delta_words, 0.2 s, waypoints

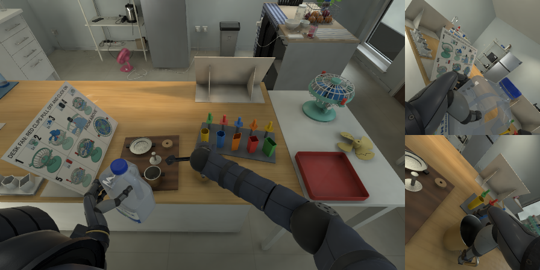R 2 659 450, 9 99 8, 0 -9 100, 96, tips 15 -11 123, 24 103 125, 6 105 125, -10 40 65, -22 39 60. L -248 528 287, 44 18 88, 89 0 -45, 61, tips 10 -8 124, 20 -84 125, 4 -85 125, -13 -85 121, -28 -86 109. Base. Head 22 48. Camera 1620, 0 74 67, 100 0 0

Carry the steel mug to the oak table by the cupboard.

R up 2 near 1 tipaway 0t500500500i500502499m500501500r500500500l500500500 L up 3 near 1 tipaway 0 close 15t512451487i500526495m501516497r500506499l501502500 B500500500
